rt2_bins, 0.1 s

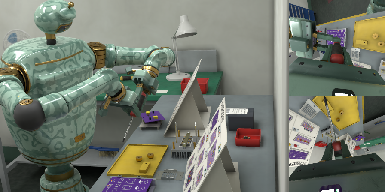R 409 32 239, -1 64 -77, -100 0 1, 26. L 410 58 261, 2 -70 -71, -1 71 -70, 29. Base. Camera 1336 -1172 754, -56 78 -29, 82 56 -8

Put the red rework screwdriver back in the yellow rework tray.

0 128 128 128 128 128 128 217 128 128 128 128 128 127 135 128 128 128
